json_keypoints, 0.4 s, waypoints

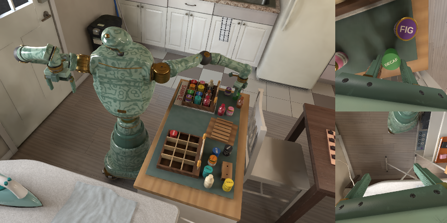R 331 -244 337, 0 0 -100, 0 100 0, 110. L -132 781 76, 0 0 -100, -79 61 0, 45. Base. Camera 1227 354 1149, -71 -3 -70, -11 99 6
{"right": {"points": [330.9, -244.2, 456.9, 330.8, -309.3, 337.0, 330.8, -179.3, 336.9]}, "left": {"points": [-131.6, 781.3, 195.5, -157.3, 801.0, 75.4, -105.7, 760.9, 75.6]}, "base": [0.0, 0.0, 0.000]}

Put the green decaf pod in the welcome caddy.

{"right": {"points": [331.2, -244.9, 456.8, 331.1, -309.9, 336.8, 331.2, -179.9, 336.8]}, "left": {"points": [-68.2, 748.0, 255.1, -81.7, 776.9, 135.2, -51.8, 720.7, 135.1]}}
